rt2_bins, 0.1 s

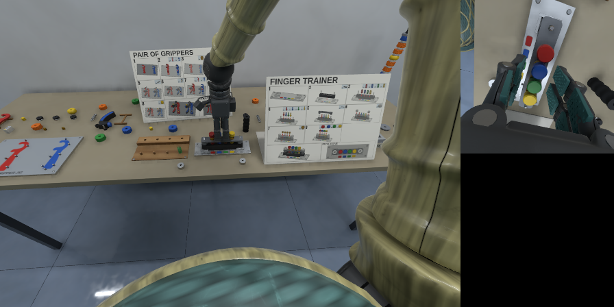R 636 -147 88, 0 0 -100, 97 -24 0, 44. Base. Head -17 46. Camera 128 -23 512, 66 -20 -72, -29 -96 0

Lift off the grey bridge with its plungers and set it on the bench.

0 128 128 122 128 128 128 155 128 128 128 128 128
